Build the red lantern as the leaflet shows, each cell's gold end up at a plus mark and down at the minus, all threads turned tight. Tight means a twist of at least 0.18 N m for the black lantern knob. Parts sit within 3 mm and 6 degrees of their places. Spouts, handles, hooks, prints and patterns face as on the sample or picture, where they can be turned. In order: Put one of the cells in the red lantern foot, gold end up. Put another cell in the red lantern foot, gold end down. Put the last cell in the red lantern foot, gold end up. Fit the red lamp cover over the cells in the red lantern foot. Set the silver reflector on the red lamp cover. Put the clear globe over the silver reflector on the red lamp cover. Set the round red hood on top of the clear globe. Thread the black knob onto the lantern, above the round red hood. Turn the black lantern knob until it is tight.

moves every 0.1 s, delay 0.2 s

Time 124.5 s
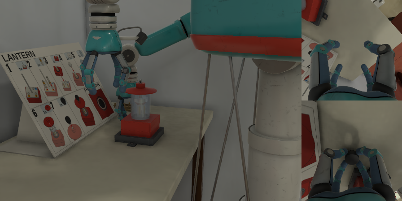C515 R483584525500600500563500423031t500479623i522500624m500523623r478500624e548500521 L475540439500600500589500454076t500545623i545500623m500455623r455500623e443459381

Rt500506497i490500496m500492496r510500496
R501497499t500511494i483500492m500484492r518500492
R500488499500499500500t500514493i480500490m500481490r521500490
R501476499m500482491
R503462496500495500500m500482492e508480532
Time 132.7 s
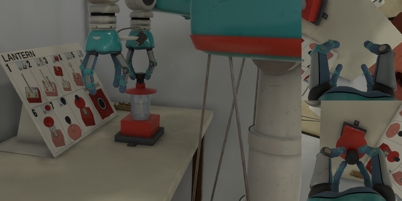C515 R494542494500600500415500552042t500473623i528500623m500528623r472500623e554492535 L475540439500600500589500454076t500545623i545500623m500455623r455500623e443458381

R501499499500442500500
R500499499500441500500
R500499500500441500500
R501499500500441500500
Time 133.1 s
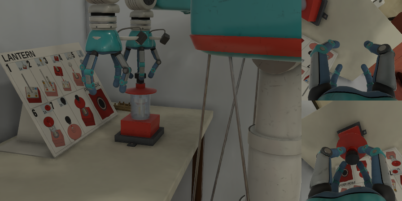C515 R494542494500600500405500469042t500472623i528500623m500528623r472500623e553487537 L475540439500600500589500454076t500545623i545500623m500455623r455500623e443458381

R501498500500442501500
R501498499500441501500
R501498499500441500500e496488501
R501499499501441500500
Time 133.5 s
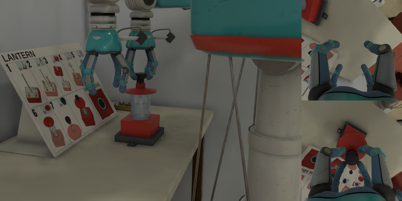C515 R494542494500600500462500408042t500472623i528500623m500528623r472500623e552483538 L475540439500600500589500454076t500545623i545500623m500455623r455500623e443458381

R500499500501442501500
R501499500500441500500
R501498500500441500500
R501498500500441500500
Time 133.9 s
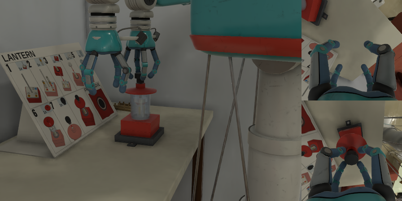C515 R494542494500600500535500406042t500472623i528500623m500528623r472500623e551480538 L475540439500600500589500454076t500545623i545500623m500455623r455500623e443459381

R501499499500441500500
R500499499500442501500
R500498499500443501500
R501498500501454500500
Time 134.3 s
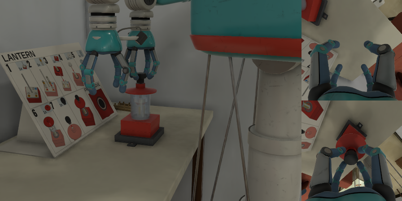C515 R494542494500600500597500477042t500472623i528500623m500528623r472500623e550476539 L475540439500600500589500454076t500545623i545500623m500455623r455500623e443458381

R501499500501467500500
R501499499500482500500
hold
hold
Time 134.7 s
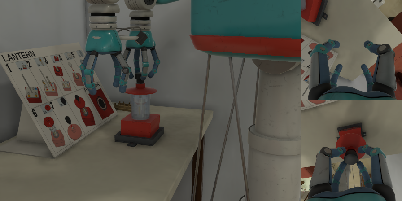C515 R494542494500600500593500537042t500472623i528500623m500528623r472500623e550475538 L475540439500600500589500454076t500545623i545500623m500455623r455500623e443458381

R500498500500502501500t500503500i496500500m500497500r504500500
R500499500500504500500t500504500m500496500
R500499499500509500500i495500500r505500500
R501499499500514500500t500504500i495500500m500496500r505500500e500499500
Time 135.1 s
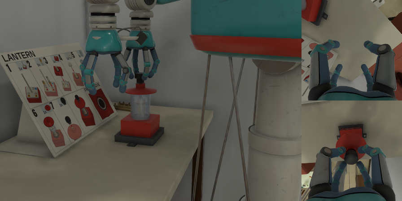C515 R494542494500600500593500537039t500474623i527500623m500527623r474500623e550475539 L475540439500600500589500454076t500545623i545500623m500455623r455500623e443458381

R501498499500523500500t500504500i495500500m500496500r505500500
R500498499500534500500t500504500i495500500m500496500r505500500
R501499499500545500500t500499500i499500500m500496500r500500499
R501499500500553500500t500502499i495500498m500496499r505500498
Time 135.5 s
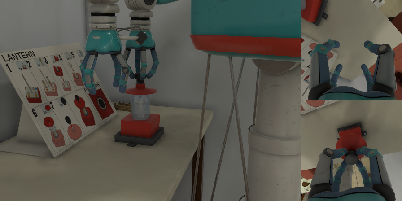C515 R494542494500600500599500510031t500478623i522500623m500522623r478500623e550475538 L475540439500600500589500454076t500545623i545500623m500455623r455500623e443458381

R501499500500556500500t500508496i487500494m500489495r512500494e501505500
R500499500500558500500t500514494i481500491m500483492r520500491
R500499500500557500500t500514494i480500490m500482491r521500490
R501499499500557500500
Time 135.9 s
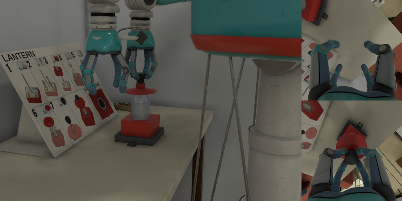C515 R494542494500600500578500438029t500478623i521500623m500521623r479500623e550478538 L475540439500600500589500454076t500545623i545500623m500455623r455500623e443459381

R501499499500557500500
R501499499499558500500e502505500
R501499499499557500500
R501499499500557500500
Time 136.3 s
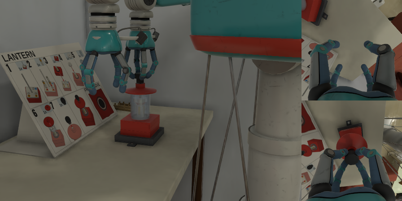C515 R494542494500600500506500400028t500479622i520500623m500520622r479500623e551481538 L475540439500600500589500454076t500545623i545500623m500455623r455500623e443458381

R501499499500557499500
R501498499500557500500
R501499499500557500500
R501499499499557500500
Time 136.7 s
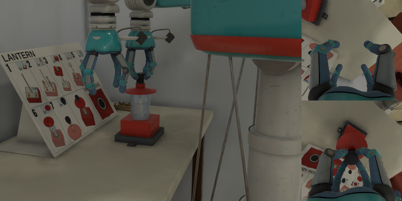C515 R494542494500600500437500422028t500479622i520500623m500520622r479500623e552484537 L475540439500600500589500454076t500545623i545500623m500455623r455500623e443458381

R501499500499557500500
R502499499500557500500e503509498
R501499499500557500500
R501499499500557500500
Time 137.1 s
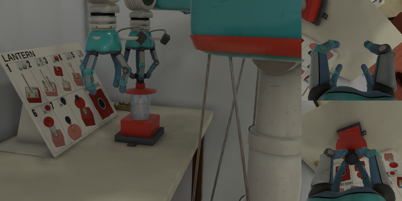C515 R494542494500600500400500506028t500479622i520500623m500520622r479500623e553490536 L475540439500600500589500454076t500545623i545500623m500455623r455500623e443458381

R501499499500557500500
R501499499500557500500
R501499499500557500500e503512495
R501499499500558500500
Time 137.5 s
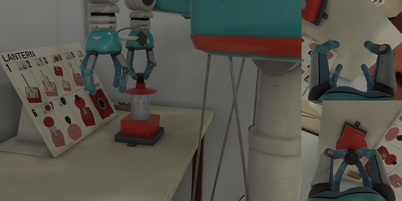C515 R494542494500600500437500578028t500479622i520500623m500520622r479500623e554495534 L475540439500600500589500454076t500545623i545500623m500455623r455500623e443458381

R501499499500558500500
R501498499500556500500
R501498499500545500500
R501498499500533500500
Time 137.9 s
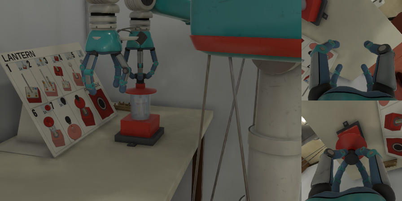C515 R494542494500600500517500599028t500479622i520500623m500520622r479500623e556501530 L475540439500600500589500454076t500545623i545500623m500455623r455500623e443459381

R501499499500518501500
hold
hold
R501498499500497500500t500510496i485500494m500486494r515500494
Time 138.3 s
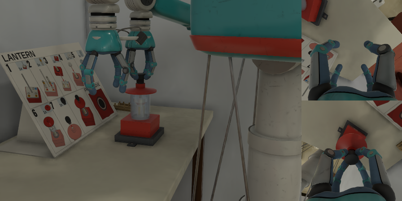C515 R494542494500600500554500584028t500479622i520500623m500520622r479500623e556504529 L475540439500600500589500454076t500545623i545500623m500455623r455500623e443459381

R501498499500492500500t500503499i495500498m500495498r505500498e499495503
R501498499500482500500t500499500i501500500m500501500r499500500
R501499500500471500500t500498500i502500500m500502500r498500500
R501499500500458500500t500497500i503500500m500503500r497500500
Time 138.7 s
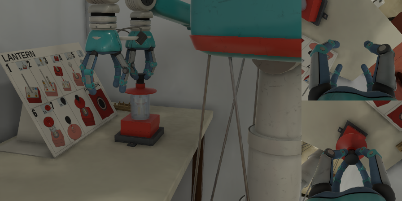C515 R494542494500600500547500588029t500478623i521500623m500521623r479500623e556502530 L475540439500600500589500454076t500545623i545500623m500455623r455500623e443458381

R501499500501448500500t500496500i504500500m500504500r496500500
R501498499501442500500t500495500i505500500m500505500r495500500
R501498499500442500500t500497500
R500498500500442500500e497484508
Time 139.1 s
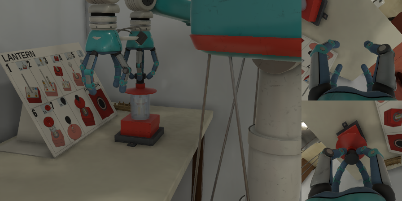C515 R494542494500600500483500599037t500474623i525500623m500524623r475500623e555497533 L475540439500600500589500454076t500545623i545500623m500455623r455500623e443458381

R500499500500442500500
R501499500500442500500
R501499499500441500500m500501500
R501498500500441500500
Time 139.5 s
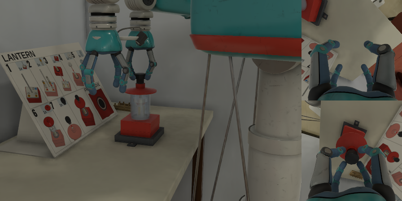C515 R494542494500600500414500552042t500472623i528500623m500527623r472500623e553491535 L475540439500600500589500454076t500545623i545500623m500455623r455500623e443458381

R500498500500441500500
R500499499500442500500
R501499499500442500500
R501498500500441501500
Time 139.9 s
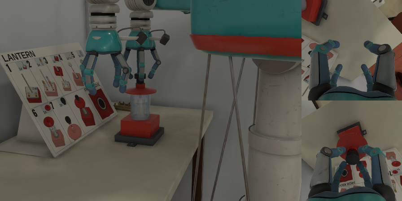C515 R494542494500600500405500469043t500472623i528500623m500528623r472500623e552487537 L475540439500600500589500454076t500545623i545500623m500455623r455500623e443458381

R501499500500441501500
R501499500500442500500
R501498499501442500500e496488501
R500498499501441500500
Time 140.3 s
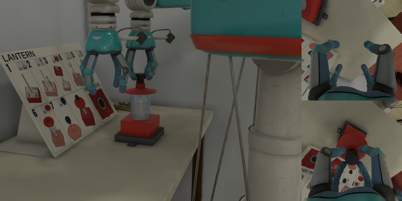C515 R494542494500600500462500407043t500472623i528500623m500528623r472500623e552483538 L475540439500600500589500454076t500545623i545500623m500455623r455500623e443458381

R500499499500441500500
R501499500500442500500
R501498500500441501500
R501498499500442501500
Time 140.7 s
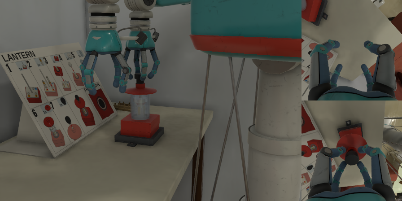C515 R494542494500600500546500411043t500472623i528500623m500528623r472500623e550479538 L475540439500600500589500454076t500545623i545500623m500455623r455500623e443458381

R501499499500441500500
R501499500501442500500
R501499500501444500500
R501498500500453500500
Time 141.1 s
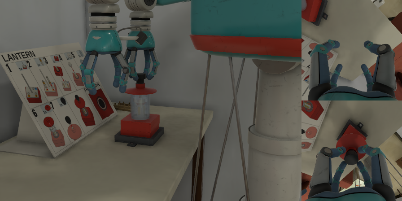C515 R494542494500600500597500477043t500472623i528500623m500528623r472500623e550476538 L475540439500600500589500454076t500545623i545500623m500455623r455500623e443458381

R500498499500467500500
R500499499500482501500
R501499499
hold
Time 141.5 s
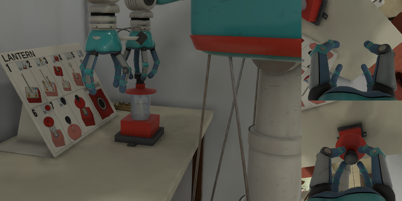C515 R494542494500600500593500536043t500472623i528500623m500528623r472500623e549475538 L475540439500600500589500454076t500545623i545500623m500455623r455500623e443458381

hold
R500499500500502500500t500504500i495500500m500497500r504500500
R500499500500505500500t500505500m500496500r505500500
R501498499500509500500i495500500e498496499
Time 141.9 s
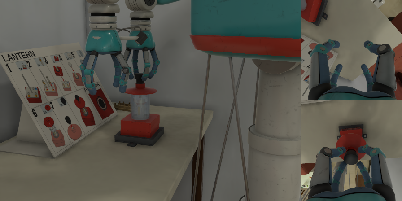C515 R494542494500600500592500538043t500472623i528500623m500528623r472500623e550475538 L475540439500600500589500454076t500545623i545500623m500455623r455500623e443458381

R501498499500514500500t500505500i494500500m500496500r505500500
R501498500500523500500t500505500i494500500m500496500r505500500
R501499500500533500500t500499500i494500500m500496500r502500500
R501499500500545500500t500499500i499500500m500496501r499500500
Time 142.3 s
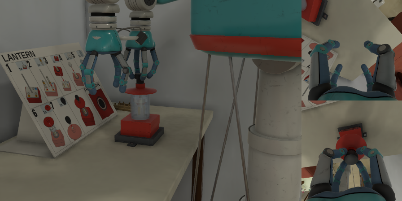C515 R494542494500600500598500522033t500477623i522500624m500524623r477500623e549474538 L475540439500600500589500454076t500545623i545500623m500455623r455500623e443458381

R501500500500553499500i500500499m500498500
R500499499499557500500t500508498i490500496m500494498r510500497
R500499499500557500500t500513495i483500492m500486493r518500493
R501499499500557500500t500516493i478500489m500481490r523500489
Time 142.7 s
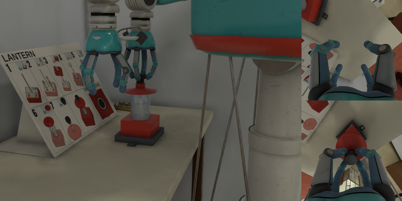C515 R494542494500600500590500456032t500477624i521500624m500522624r476500624e550477538 L475540439500600500589500454076t500545623i545500623m500455623r455500623e443458381

R501499499500558500500m500481490e501506499
R501498500500558500500
R500498500500558500500
R500498499499557500500
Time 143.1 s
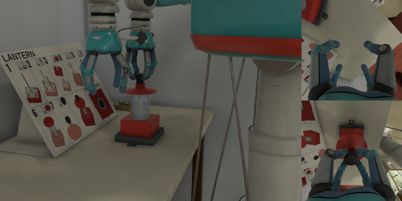C515 R494543494500600500537500407028t500479623i519500623m500520623r478500623e551480538 L475540439500600500589500454076t500545623i545500623m500455623r455500623e443458381

R501498499499557500500e502508499
R501498500500557500500
R501499500500558500500
R500499499500558500500
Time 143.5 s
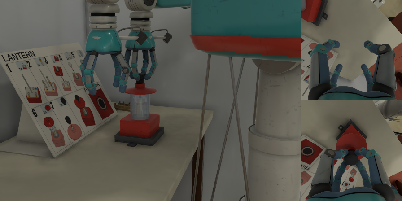C515 R494543494500600500446500416028t500479623i519500623m500520623r478500623e552484538 L475540439500600500589500454076t500545623i545500623m500455623r455500623e443458381

R501498499500557500500e502508498
R501499500500557500500
R501499500499557500500
R501499499499557500500
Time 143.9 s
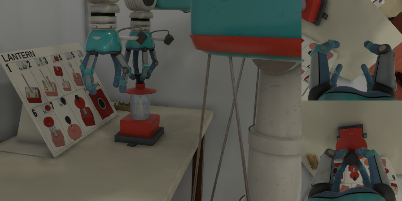C515 R494543494500600501401500485028t500479623i519500623m500520623r478500623e553488536 L475540439500600500589500454076t500545623i545500623m500455623r455500623e443458381

R502499499500557500500
R501499500500557500500e502510496
R501499500500557500500
R501499500500558500500
